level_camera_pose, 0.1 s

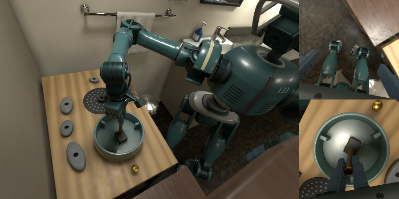R -10 473 313, 17 98 -5, -28 0 -96, 13. L 428 355 132, 0 100 0, -94 0 33, 110. Base. Camera 640, 15 73 66, 98 -20 0
R498618328517598495472500404013 L607589283500600500406500533110 B500500500

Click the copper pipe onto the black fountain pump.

R498618328517598495471500404053
